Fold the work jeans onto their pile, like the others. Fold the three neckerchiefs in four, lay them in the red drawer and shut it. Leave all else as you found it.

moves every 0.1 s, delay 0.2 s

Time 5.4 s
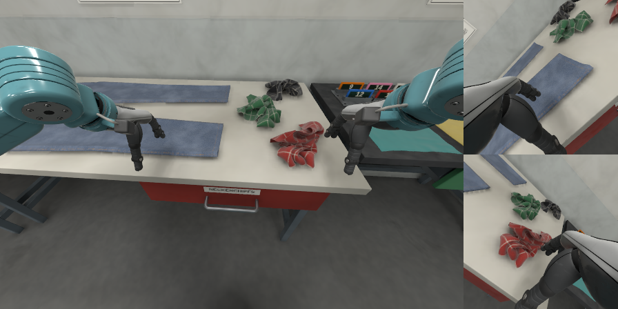C544 R560563317500600500512500599096t515488623i521606624m504606625e619538261 L447570326500600500488500401096t515512623i521394624m504394625e380549280 E506545

hold
E510494
E535477
E568456
E598437
E613427
E610429
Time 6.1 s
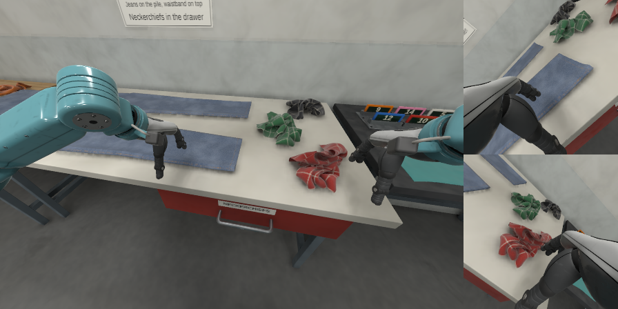C538 R574565304500600500529500596096t515488623i521606624m504606625e623541238 L465572333500600500471500404096t515512623i521394624m504394625e390551299 E516538

E588444
E554466
hold
hold
hold
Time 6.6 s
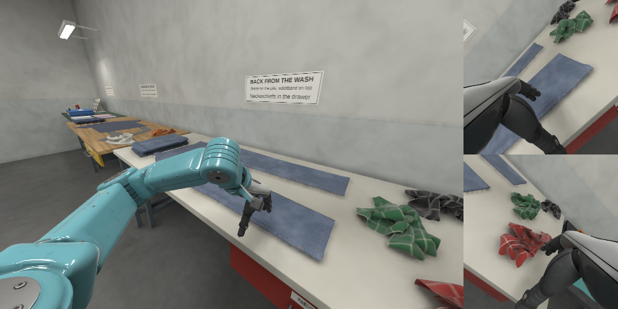C520 R600572259500600500570500571096t515488623i521606624m504606625e613547178 L516579335500600500430500429096t515512623i521394624m504394625e434558339 E544521

hold
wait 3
R500497500 L500497500
R499491499e498494500 L499491499e501497498
R499486499e496489499 L499486499e501493496
R499481499e494484498 L499481499e500488494
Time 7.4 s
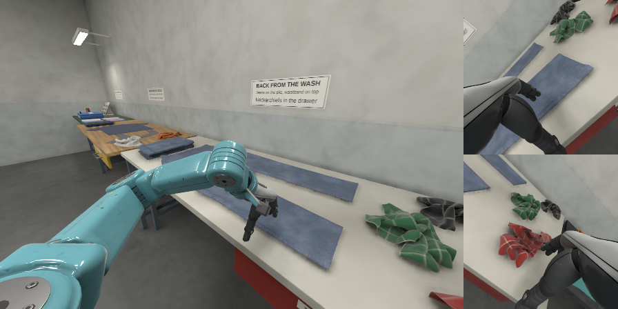C520 R601571257500600500571500570096t515488623i521606624m504606625e612548176 L518578334500600500429500430096t515512623i521394624m504394625e437559340 E545520

R499478500e494480497 L500479500501500500500e500483494
R500475500501500499500e494477498 L500475500e501481494
R500473500e494477498 L500473500e502481495
R500474500500500500500e494477499 L500473500e501481495
R500477500e494478498 L500476500e500481494
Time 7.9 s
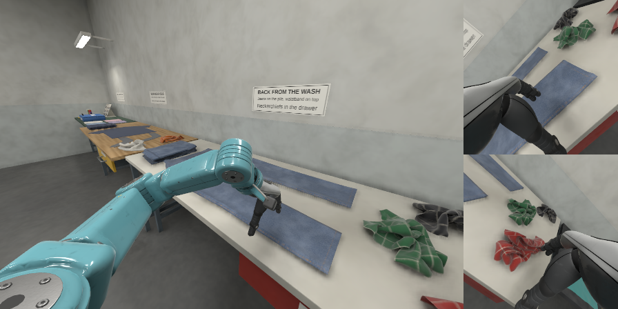C520 R605571261501600501571499570096t515488623i521606624m504606625e613550179 L522578338500600501429501430096t515512623i521394624m504394625e441562342 E545520

R499479500e494478497 L500479499e498480494
R500476500e494476497 L500477500e499479494
R500476500e494476497 L500476500e499479494
R500476500e494476497 L500476500e499479494
R500477500e494477497 L500478500e499479494
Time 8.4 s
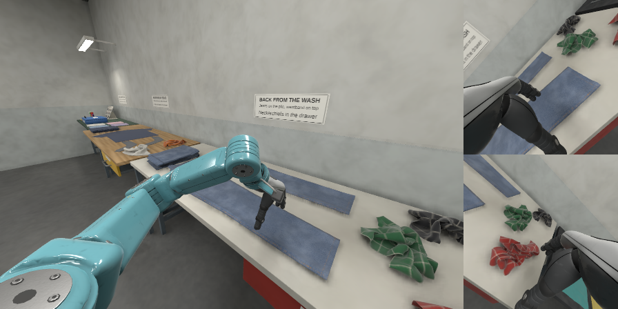C520 R609570265501600500571499570096t515488623i521606624m504606625e614550183 L526577342500600501429501430096t515512623i521394624m504394625e446564343 E545520

R500477500e494476497 L500477500e499479494
R500478500e495476497 L500477500e499479495
R500479500e495478498 L500479500e499480495
R500479500e495479498 L501479500e499481495
R500478501e495477498 L501478500e499480495
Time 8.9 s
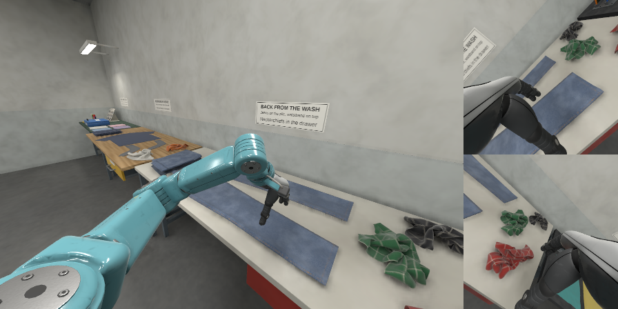C520 R613571269501600500571499570096t515488623i521606624m504606625e615550185 L530578346500600501429501430096t515512623i521394624m504394625e450565344 E545520

R501477500e495476498 L500477500e500479495
R501479500e495477498 L500478500e499480495
R500478500e495477498 L500477501e500480495
R500477500e496476499 L500477501e500479495
R500477501e496476499 L500478500e500480496
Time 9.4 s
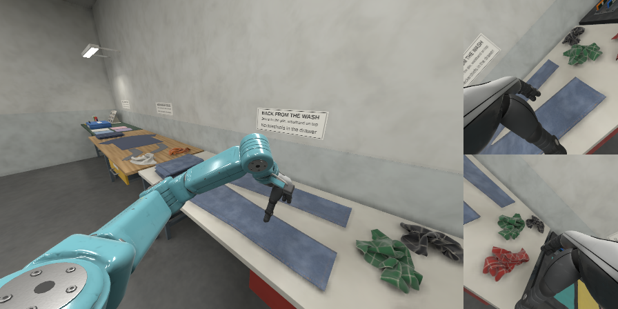C520 R616572272500600500571499570096t515488623i521606624m504606625e616550188 L534579350500600501429501430096t515512623i521394624m504394625e453567344 E545520

R500480501e496478499 L501481500e501482496
R500481500e496480499 L501482500499500500500e501483496
R501483500e496481498 L500483500e500484495
R501487500e497483498 L500487500e499487495
R500493500e498488499 L500492501e501493496
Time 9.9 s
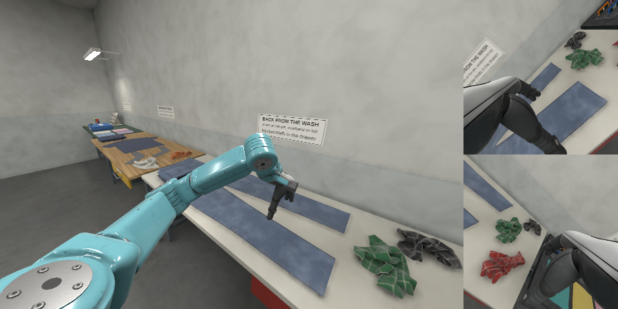C520 R619572275501600500571499570096t515488623i521606624m504606625e616550190 L537579352500600500429500430096t515512623i521394624m504394625e456568345 E545520

hold
R501500501500500501500
hold
R500498500500500500500
hold
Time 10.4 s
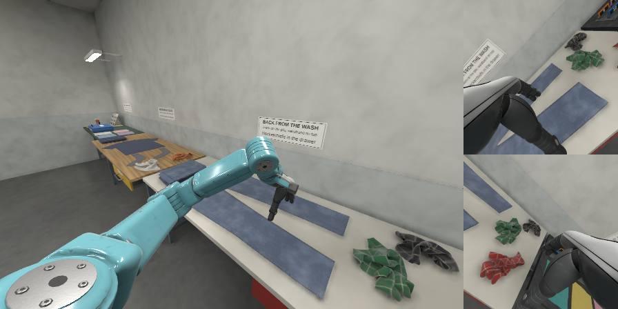C520 R620574276500600500571500570096t515488623i521606624m504606625e616549190 L538581353500600500429500430096t515512623i521394624m504394625e457570344 E545520

hold
B500502500
B500506500
L500500500 B500513500
B500520500
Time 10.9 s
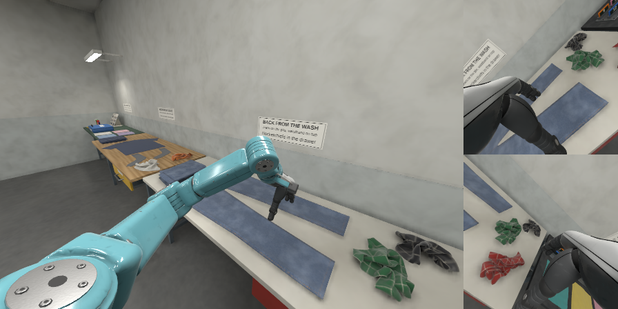C519 R620574276500600500571500570096t515488623i521606624m504606625e616549190 L537581353500600500429500430096t515512623i521394624m504394625e457570344 E545520

B500527501
B500533501
B500539500
B500545500
B500551501
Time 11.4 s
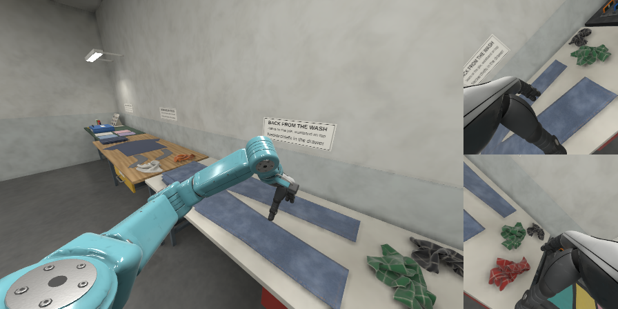C519 R620574276500600500571500570096t515488623i521606624m504606625e618549189 L538581353500600500429500430096t515512623i521394624m504394625e459570343 E545520

B500555501
B500559501
B500563501
B500566501
L499500501 B500568501
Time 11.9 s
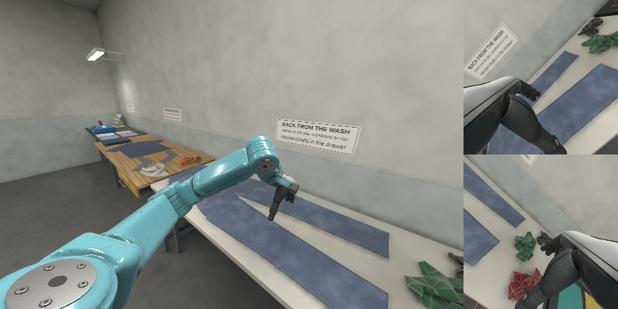C520 R620574276500600500571500570096t515488623i521606624m504606625e619549188 L538581353500600500429500430096t515512623i521394624m504394625e460570342 E545520

B500570501
B500572501
B500572501
B500572501
B500571500
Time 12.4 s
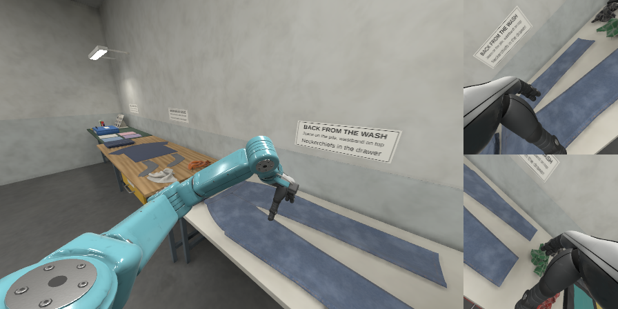C520 R620574276500600500571500570096t515488623i521606624m504606625e616549190 L538581353500600500429500430096t515512623i521394624m504394625e457569344 E545520

B500570500
B500567501
B500565501
B500561501
B500557501
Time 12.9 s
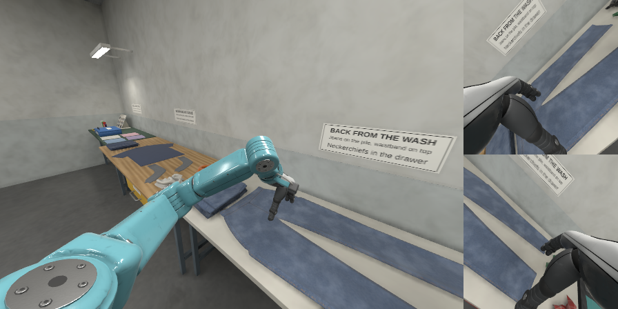C520 R620574276500600500571500570096t515488623i521606624m504606625e619549187 L538581353500600500429500430096t515512623i521394624m504394625e460569341 E545520

B500553501
B500548501
B500542500
B500537500
B500531500
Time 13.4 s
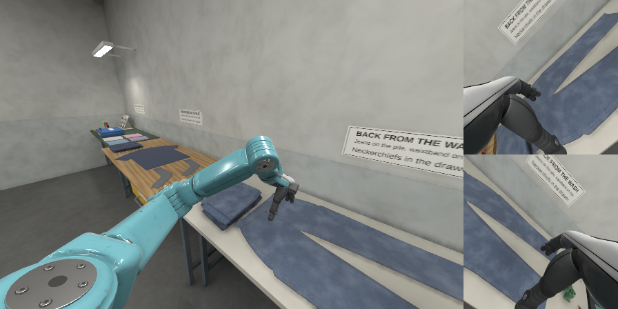C520 R620574276500600500571500570096t515488623i521606624m504606625e618549188 L538581353500600500429500430096t515512623i521394624m504394625e459569342 E545520

B500524501
B500517501
B500510500
hold
hold
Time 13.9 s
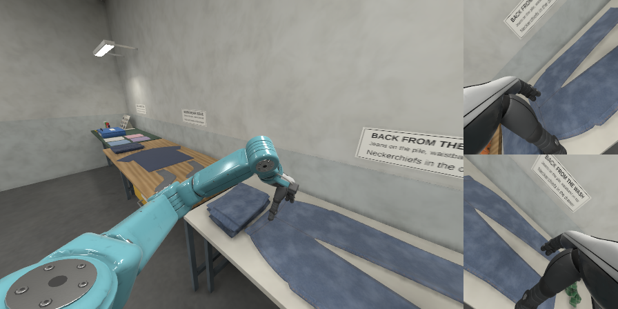C520 R620574276500600500571500570096t515488623i521606624m504606625e617549190 L538581353500600500429500430096t515512623i521394624m504394625e458569343 E545520

hold
hold
hold
E497502
E479517
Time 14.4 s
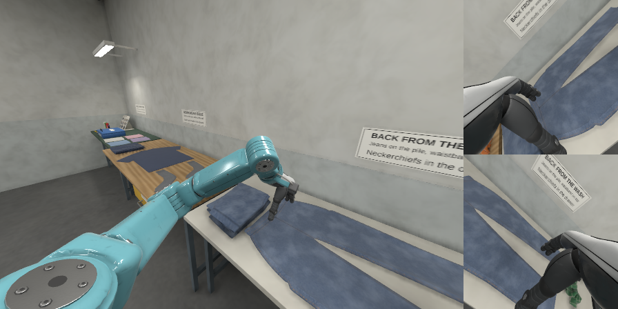C520 R620574276500600500571500570096t515488623i521606624m504606625e616549190 L538581353500600500429500430096t515512623i521394624m504394625e457569344 E545520

E449541
E416566
E396583
E393585
E411571
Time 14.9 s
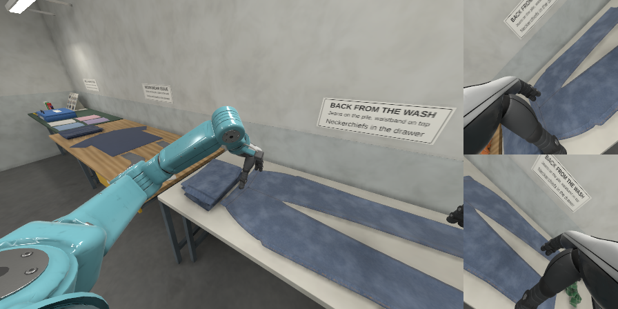C530 R606570303500600500553500585096t515488623i521606624m504606625e622545219 L508577360500600500447500415096t515512623i521394624m504394625e432565332 E532531

E444545
hold
hold
hold
hold
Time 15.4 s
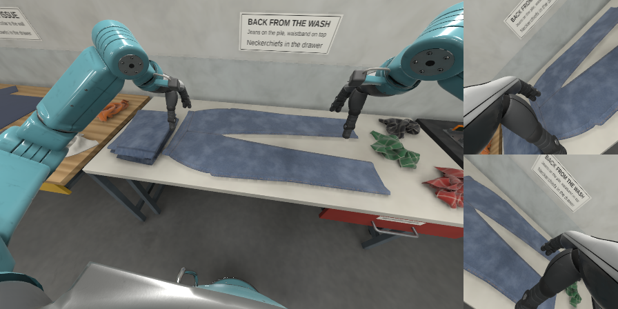C547 R571564340500600500519500598096t515488623i521606624m504606625e617539267 L460571357500600500481500402096t515512623i521394624m504394625e399559304 E510548

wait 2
L500501500
R500505500e500505501 L500505500e502508501
R500513501e501513502 L500512501e504518503
R500521501e502521503 L500521501e505528504
R501526501e502525503 L500527501e504532503
R500527501e503525503 L500527501e503531503
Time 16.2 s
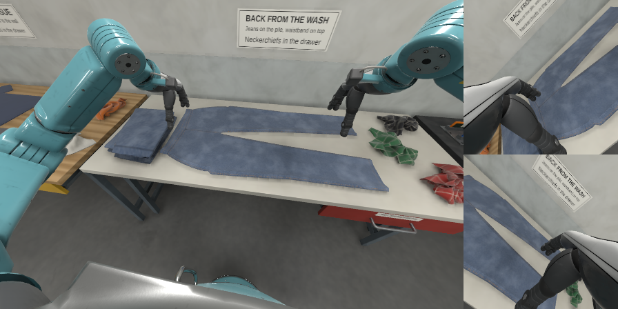C547 R571564340500600500519500598096t515488623i521606624m504606625e617539268 L459571356501600500481500402096t515512623i521394624m504394625e399561303 E510548

R500525500e502524503 L500525500e503529504
R500523500e502524504 L500523500e503528504
R500521500e502523504 L500522500e502526504
R500520500499500500500e502522504 L500520500e502525505
R500520499e502522504 L500520499e503525505
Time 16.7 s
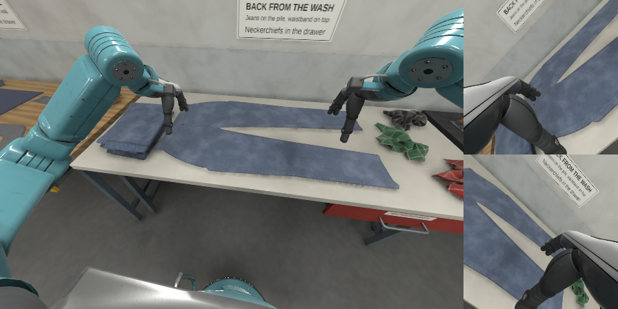C547 R570566336500600500519500598096t515488623i521606624m504606625e617541265 L458573353500600500481500402096t515512623i521394624m504394625e399565301 E510548

R500517499500500500500e502520504 L500517499e503524506
R500510499e502517504 L500511499e504520508
L500503499e504511506
hold
hold
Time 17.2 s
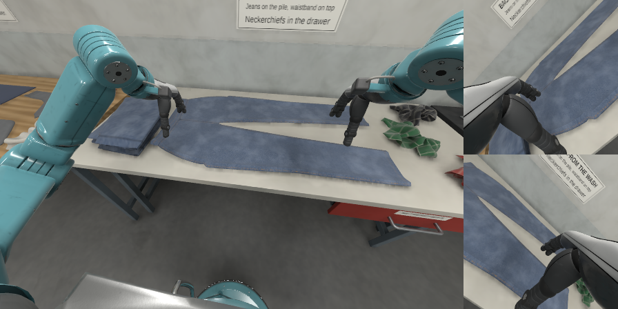C547 R569564332500600500519500598096t515488623i521606624m504606625e618540263 L457571349500600500482500402096t515512623i521394624m504394625e400567300 E510548

hold
R500502501500500500500
hold
B504498501
B512496502
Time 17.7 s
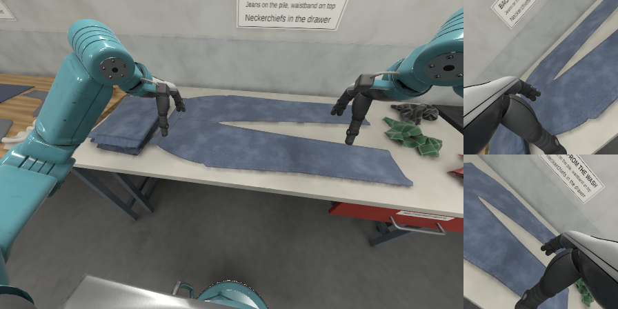C547 R569563332500600500519500598096t515488623i521606624m504606625e618540263 L457570348500600500481500402096t515512623i521394624m504394625e401567300 E510548

R501501501 B523494504
B533491506
B542488508
B550486510
B556485511
